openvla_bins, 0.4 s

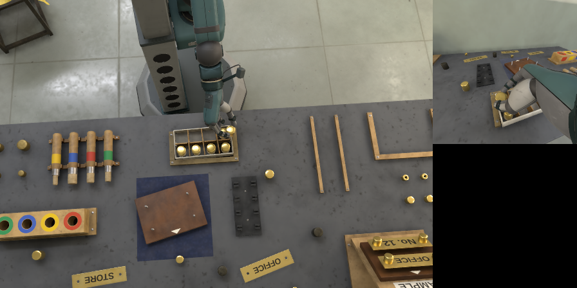R 39 -45 1166, 52 52 67, -52 82 -23, 13, tips 15 26 124, 16 64 125, 7 44 65. Base. Camera 1207, 1 -27 -96

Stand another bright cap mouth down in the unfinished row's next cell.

88 125 139 128 133 147 0 128 129 128 127 129 128 128 129 127 128 128 128
